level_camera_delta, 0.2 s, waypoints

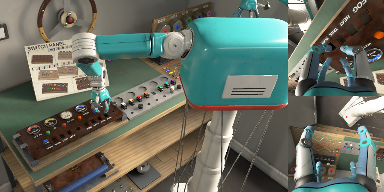R 536 637 1439, 0 100 0, -100 0 -9, 126, tips 0 -73 123, 72 0 123, 0 72 123, -72 0 123. L -147 1001 1158, 9 99 5, -75 10 -65, 34, tips 0 24 123, 24 0 123, 0 -24 123, -24 0 123. Base. Camera 1111, 4 62 79, 100 -6 0

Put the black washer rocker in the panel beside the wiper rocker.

R500500500 L539500537503499498501t500500500i500500500m500499501r500500501 B499500501
